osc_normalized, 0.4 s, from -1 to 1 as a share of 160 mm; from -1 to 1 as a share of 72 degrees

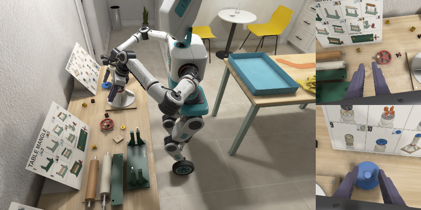R 637 -230 853, 46 1 -89, 2 -100 0, 50. L 481 301 1110, 44 6 -90, 13 -99 -1, 19. Base. Camera 269 1071 1791, -4 -72 -69, -100 5 1

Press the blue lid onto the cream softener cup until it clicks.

[0.010, 0.002, -0.195, 0.000, 0.000, 0.000, 0.22, 0.000, 0.000, 0.000, 0.000, 0.000, 0.000, 0.70, 0.000, 0.000, 0.000]
